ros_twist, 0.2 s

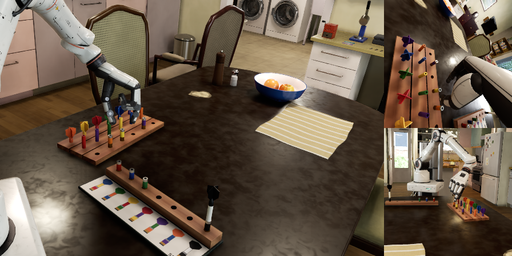R 541 426 99, -4 -26 -96, 98 -18 0, 26, tips 21 33 177, 22 100 178, 9 61 105, -14 58 94, -30 56 85. Camera 102 -638 659, 50 74 -45, 85 -51 11

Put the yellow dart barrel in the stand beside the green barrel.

twist: {linear: {x: -0.002, y: 0.000, z: -0.010}, angular: {x: 0.00, y: 0.00, z: 0.00}}
gripper: {position: 0.026}
thumb: {thumb_x: 0.000, thumb_y: 0.000, thumb_z: 0.000}
index: {index_x: 0.000, index_y: 0.000, index_z: 0.000}
middle: {middle_x: 0.000, middle_y: 0.000, middle_z: 0.000}
ring: {ring_x: 0.000, ring_y: 0.000, ring_z: 0.000}
little: {little_x: 0.000, little_y: 0.000, little_z: 0.000}
